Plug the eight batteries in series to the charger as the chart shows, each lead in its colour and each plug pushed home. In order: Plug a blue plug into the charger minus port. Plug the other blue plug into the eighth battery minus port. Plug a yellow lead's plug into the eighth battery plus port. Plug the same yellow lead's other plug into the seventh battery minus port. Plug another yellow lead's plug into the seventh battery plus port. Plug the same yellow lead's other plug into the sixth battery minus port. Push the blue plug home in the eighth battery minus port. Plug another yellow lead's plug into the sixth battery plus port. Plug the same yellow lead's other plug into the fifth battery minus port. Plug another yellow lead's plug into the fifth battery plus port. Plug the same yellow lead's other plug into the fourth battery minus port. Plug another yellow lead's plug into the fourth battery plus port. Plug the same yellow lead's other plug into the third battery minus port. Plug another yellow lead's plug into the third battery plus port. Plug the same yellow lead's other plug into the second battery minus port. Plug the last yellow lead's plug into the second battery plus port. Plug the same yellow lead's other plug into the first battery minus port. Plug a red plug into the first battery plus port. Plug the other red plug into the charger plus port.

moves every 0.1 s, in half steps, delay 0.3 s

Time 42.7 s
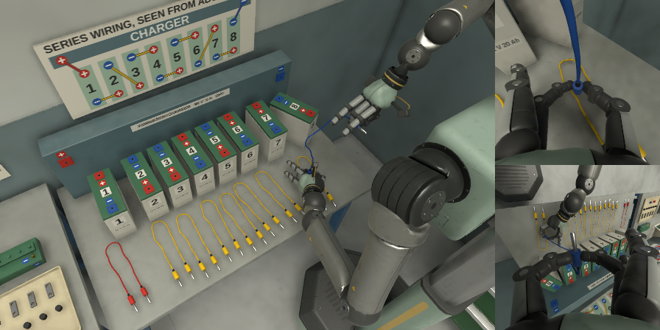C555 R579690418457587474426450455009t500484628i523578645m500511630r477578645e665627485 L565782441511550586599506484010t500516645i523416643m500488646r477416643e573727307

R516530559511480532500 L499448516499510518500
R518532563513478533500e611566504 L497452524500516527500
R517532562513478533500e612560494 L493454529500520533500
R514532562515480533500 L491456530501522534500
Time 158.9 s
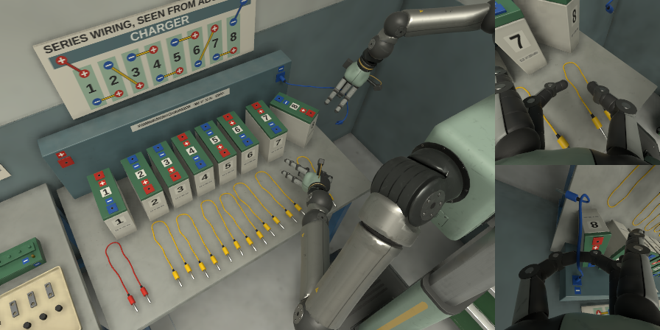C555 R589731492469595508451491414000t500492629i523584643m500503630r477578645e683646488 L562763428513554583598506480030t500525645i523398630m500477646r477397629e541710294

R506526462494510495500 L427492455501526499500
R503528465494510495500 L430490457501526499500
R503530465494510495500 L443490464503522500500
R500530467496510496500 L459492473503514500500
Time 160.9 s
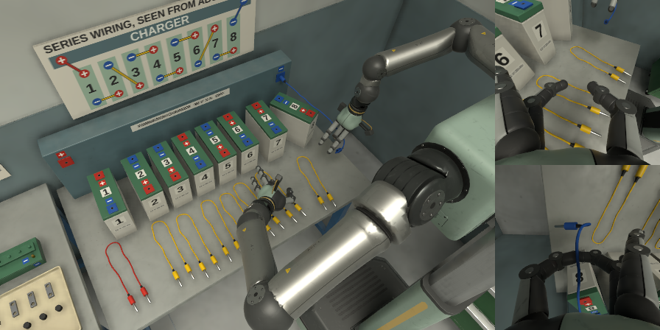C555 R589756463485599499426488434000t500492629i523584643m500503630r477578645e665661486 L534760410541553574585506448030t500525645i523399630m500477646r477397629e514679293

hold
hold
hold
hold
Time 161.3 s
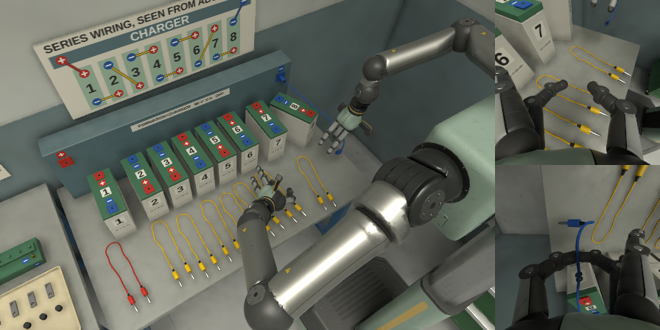C555 R589756462485599500426488434000t500492629i523584643m500503630r477578645e665661486 L535760410541553574585506448030t500525645i523399630m500477646r477397629e514679293

hold
hold
hold
hold
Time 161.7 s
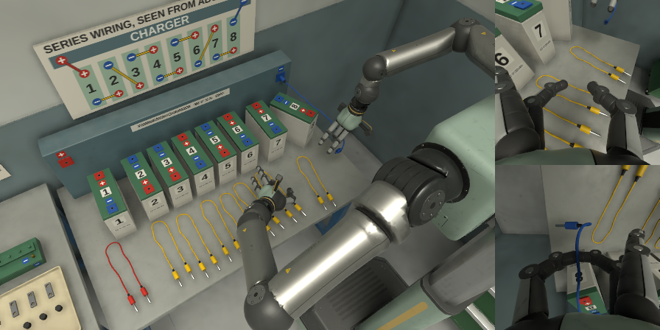C555 R589756462485599500426488434000t500492629i523584643m500503630r477578645e665661486 L535760410541553574585506448030t500525645i523399630m500477646r477397629e514679293

hold
hold
hold
hold
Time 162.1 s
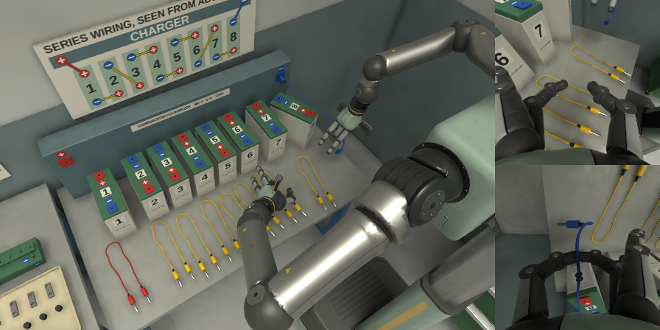C555 R589756462485599500426488434000t500492629i523584643m500503630r477578645e665661486 L535760410541553574585506448030t500525645i523399630m500477646r477397629e514679293

hold
hold
hold
hold
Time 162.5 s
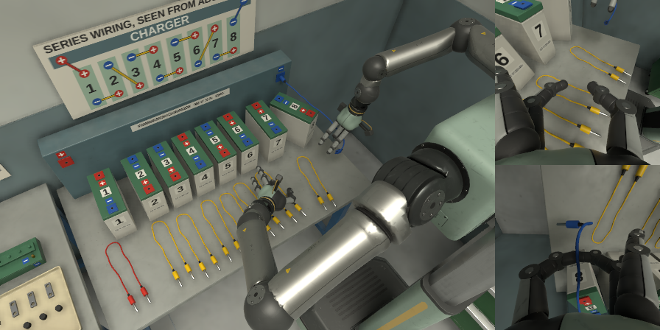C555 R589756463485599500426488434000t500492629i523584643m500503630r477578645e665661486 L535760410541553574585506448030t500525645i523399630m500477646r477397629e514679293

hold
hold
hold
hold
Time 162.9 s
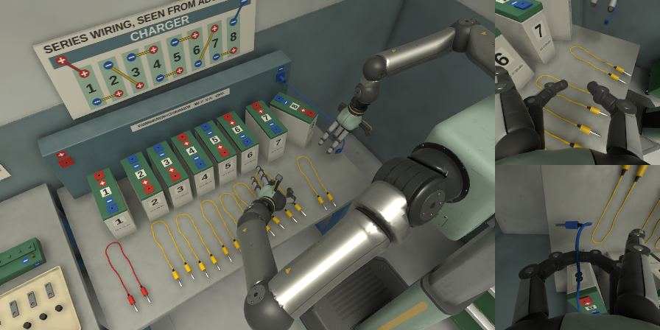C555 R589756463485599500426488434000t500492629i523584643m500503630r477578645e665661486 L535760410541553574585506448030t500525645i523399630m500477646r477397629e514679293

hold
hold
hold
hold
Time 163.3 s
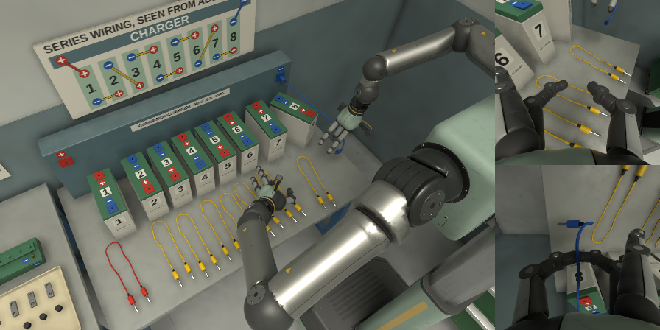C555 R589756463485599500426488434000t500492629i523584643m500503630r477578645e665661486 L535760410541553574585506448030t500525645i523399630m500477646r477397629e514679293

hold
hold
R500512500
R497528503
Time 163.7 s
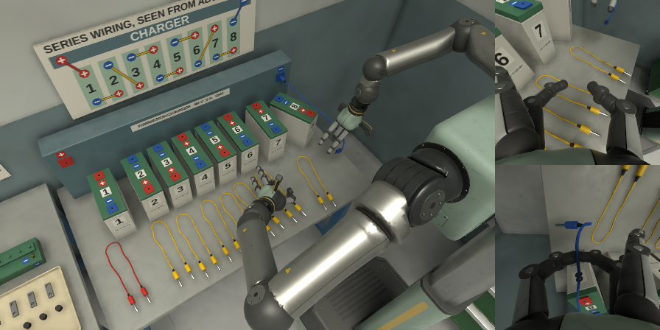C555 R589756463485599500426488434000t500492629i523584643m500503630r477578645e665661486 L535760410541553574585506448030t500525645i523399630m500477646r477397629e514679293

R494534503
R493534505
R494534503e487516493
R494534503e487514493
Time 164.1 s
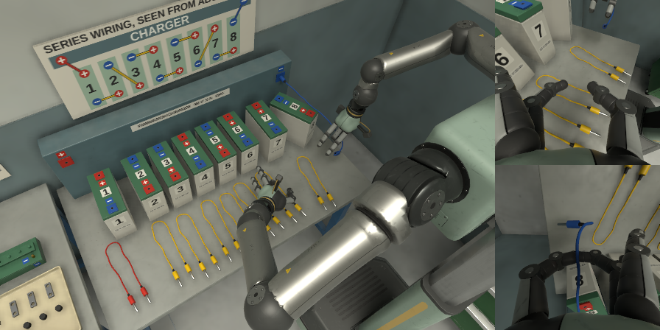C555 R588760463485599500426488434000t500492629i523584643m500503630r477578645e665663485 L535760410541553574585506448030t500525645i523399630m500477646r477397629e514679293

R494530503
R497528500
R500522500
R500518500
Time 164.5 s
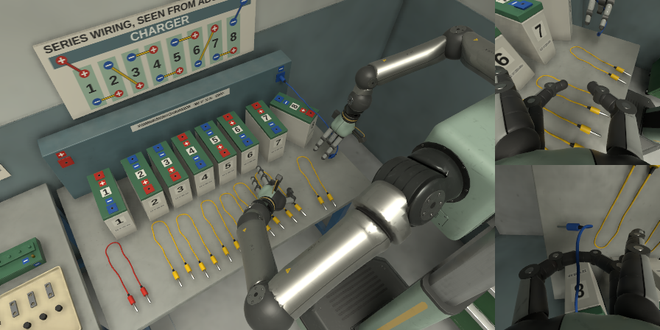C555 R586768464485599500426488434000t500492629i523584643m500503630r477578645e662666484 L535760410541553574585506448030t500525645i523399630m500477646r477397629e514679293

R503516500
R503516500r500501500
Rt500501498m500496495r500507497
R501502499t500486502i500511493m500515501r500514492
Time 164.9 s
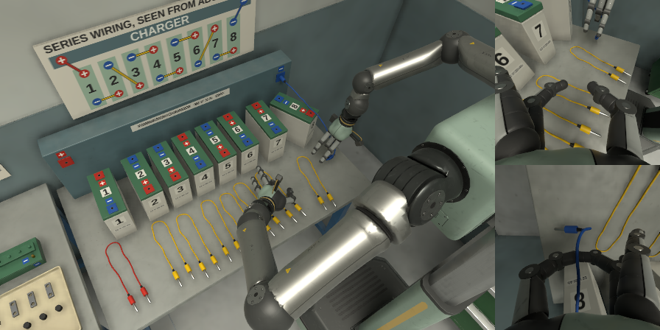C555 R585773464485599500426488434000t500492629i523584643m500503630r477578645e661669483 L535760410541553574585506448030t500525645i523399630m500477646r477397629e514679293

Rt500476502i500517487m500526502r500521487
Rt500480503i500515489m500526503r500519487
Rt500482502i500511491m500521501
Ri500507494m500510500r500505495
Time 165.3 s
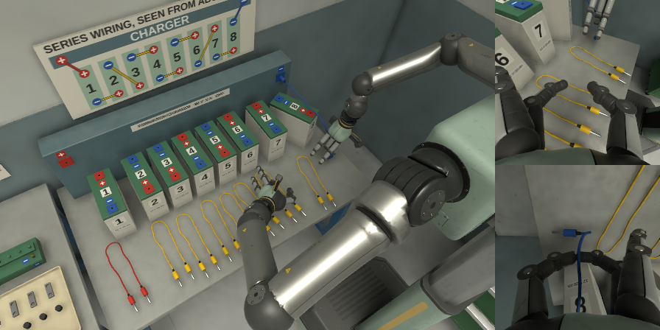C555 R585775464485599500426488434013t500483630i523590639m500513631r477590639e661671483 L535760410541553574585506448030t500525645i523399630m500477646r477397629e514679293

hold
R503498500
Rt500499499i500504496r500504496
Rr500504496
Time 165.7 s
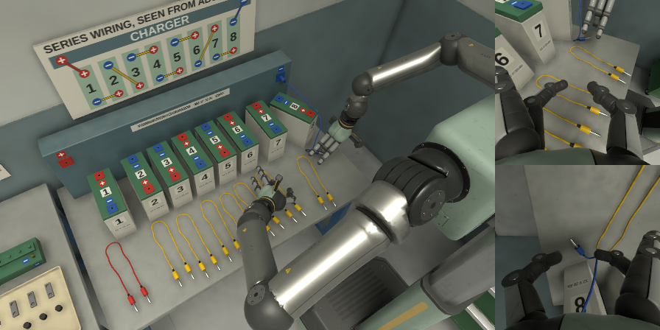C555 R585775464485599500426488434047t500467631i523599633m500532632r477601631e661671483 L535760410541553574585506448030t500525645i523399630m500477646r477397629e514679293

Rr500504496
Ri500503498
hold
Ri500504497
Ri500502498r500504496
R503496500
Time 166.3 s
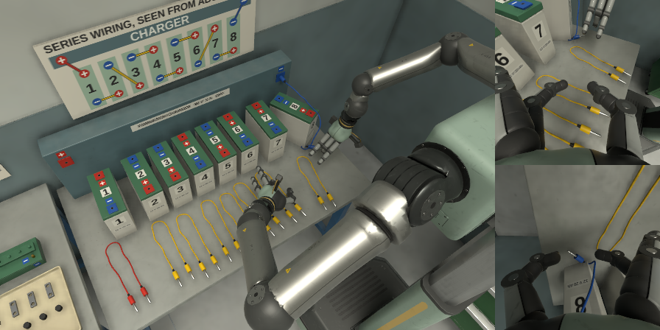C555 R586775464485599500426488434049t500466630i523600632m500533632r477598633e661671483 L535760410541553574585506448030t500525645i523399630m500477646r477397629e514679293

R506484497
R508470497i500502498
R511462497r500504496
R511462497
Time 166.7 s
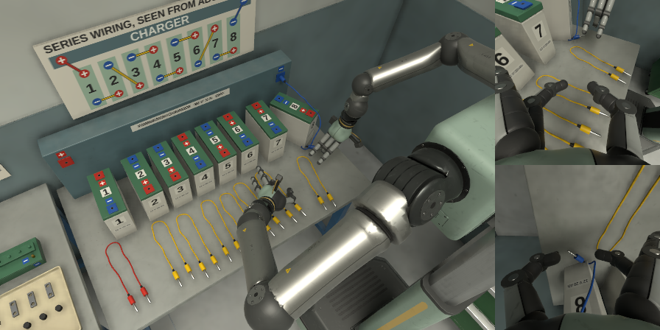C555 R586774464485599500426488434049t500466630i523601630m500533632r477598633e661671483 L535760410541553574585506448030t500525645i523399630m500477646r477397629e514679293

R510464495
R507468498r500506494
R504480498
hold
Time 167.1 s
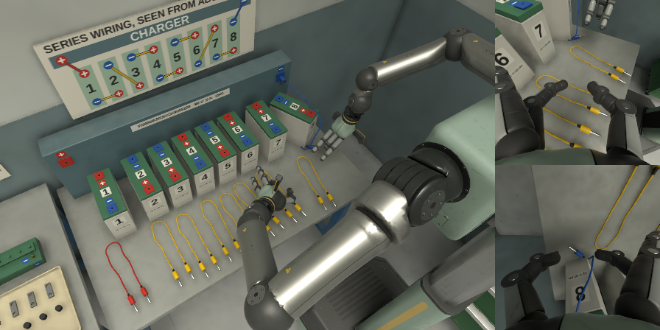C555 R587767463484599500426488434049t500466630i523601631m500533632r477598633e663667484 L535760410541553574585506448030t500525645i523399630m500477646r477397629e514679293

Rr500504496
hold
R503500500499498501500t500501499i500502498m500499499
R500508506502492507500t500505499m500495499
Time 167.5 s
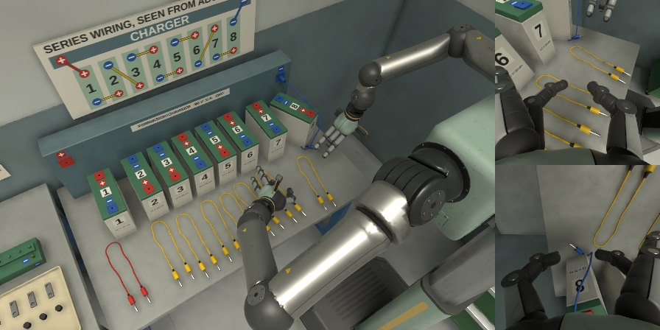C555 R588763463485599500426488434049t500466630i523601631m500533632r477599632e664665485 L535760410541553574585506448030t500525645i523399630m500477646r477397629e514679293

R495518514508484512500t500508499m500492499e517504502
R492526520511478518500t500511499m500489499r500504496
R488530525512472522500t500508499m500494499
R487534526514470524500t500505500m500494500
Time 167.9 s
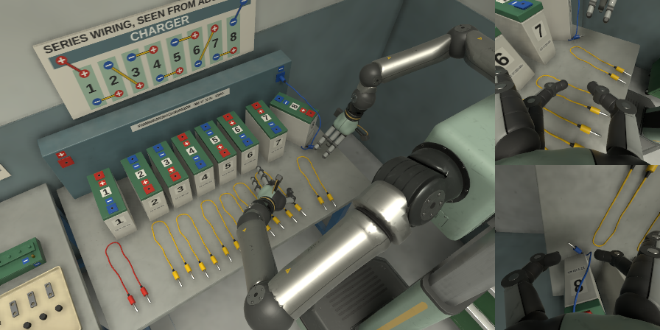C555 R587765464481598500429487431045t500468629i523600631m500531631r477598633e665665485 L535760410541553574585506448030t500525645i523399630m500477646r477397629e514679293

R487536529516470523500m500497500
R487534526516472523500
R485534525518474522500t500498499m500499499
R484532520516478518500t500500499i500501499m500495498r500503497
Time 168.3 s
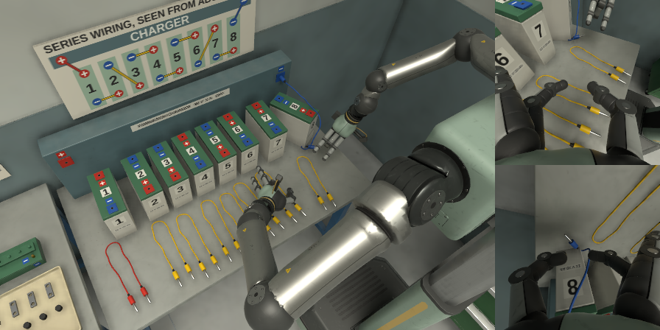C555 R583773470464593505450485415028t500476629i523600631m500521631r477598633e674670485 L535760410541553574585506448030t500525645i523399630m500477646r477397629e514679293

R482530516512484514500i500502498m500499500r500504496
R478532512507492510500m500499500
R473534508t500502500i500504496m500502501
R473532505e463518490
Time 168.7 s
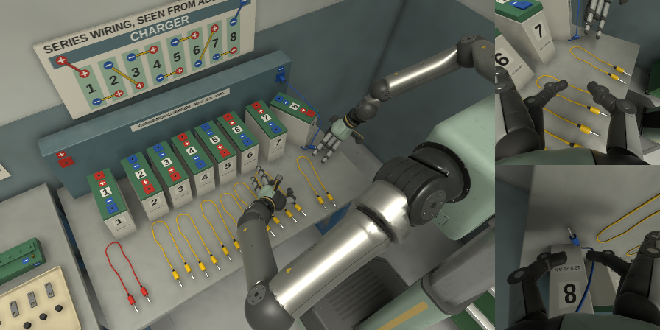C555 R579779475453588507465489407025t500476629i523600632m500519630r477598633e677674484 L535760410541553574585506448030t500525645i523399630m500477646r477397629e514679293

R477526504
R489514503
hold
hold
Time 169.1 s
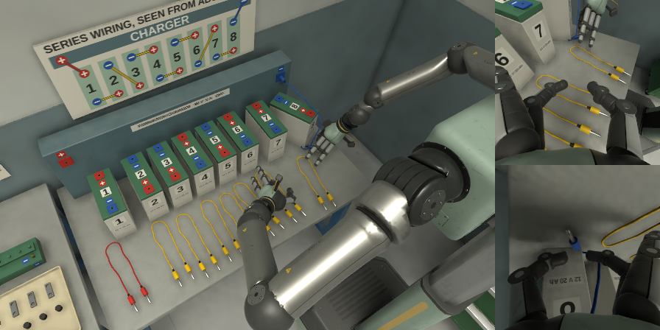C555 R573787477450586508467490406025t500477629i523600632m500520631r477597634e670679481 L535760410541553574585506448030t500525645i523399630m500477646r477397629e514679293

hold
R501498499
hold
R497504500
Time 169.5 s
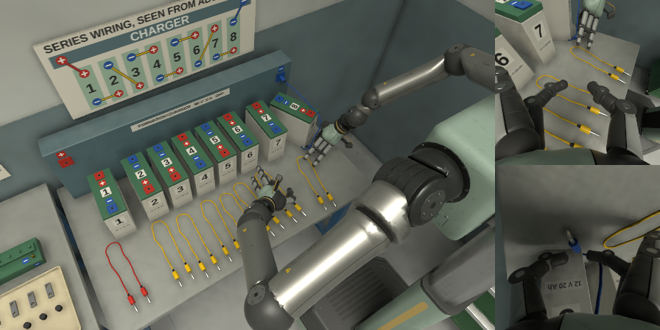C555 R573788477450586508467490406025t500478629i523600632m500520631r477597634e670679481 L535760410541553574585506448030t500525645i523399630m500477646r477397629e514679293

R492512503
R490518505
R492520503
R497522500
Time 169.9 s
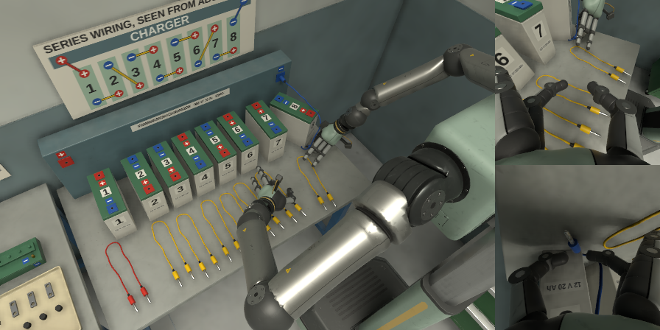C555 R572788477450586508467490406025t500478629i523600632m500520631r477597634e669680481 L535760410541553574585506448030t500525645i523399630m500477646r477397629e514679293

R501520499
R503514500
Ri500502498
R503508497t500499502i500502498
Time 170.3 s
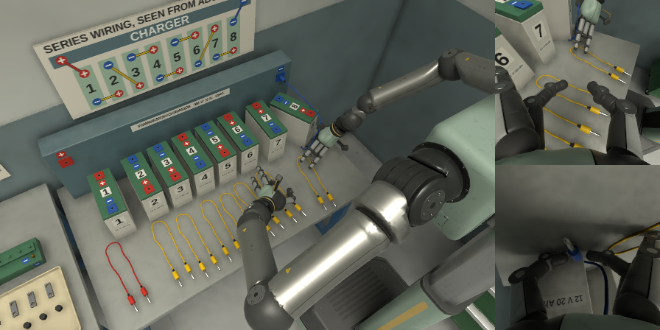C555 R570793478450586508467490406024t500478628i523600632m500520631r477597634e666683479 L535760410541553574585506448030t500525645i523399630m500477646r477397629e514679293

Ri500503498
Rt500498503
R504504496i500503497
R508498494t500498504
R508498494t500502502i500500499m500497500
